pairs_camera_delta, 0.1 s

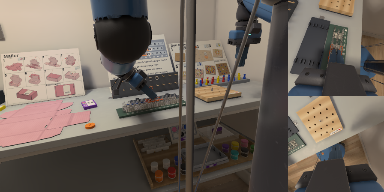R 380 -131 638, 8 91 42, 100 -7 -4, 2. L 35 -2 675, 70 60 38, 29 24 -93, 4. Base. Camera 250, -8 -96 -28

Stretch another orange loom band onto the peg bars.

R: position x=+0 y=+0 z=+0 grip=+4 | L: position x=+0 y=+0 z=+0 rotation rx=+0.1 ry=+0.0 rz=+0.2 grip=+3 | base forward=+0 left=+0 turn_left=+0.0
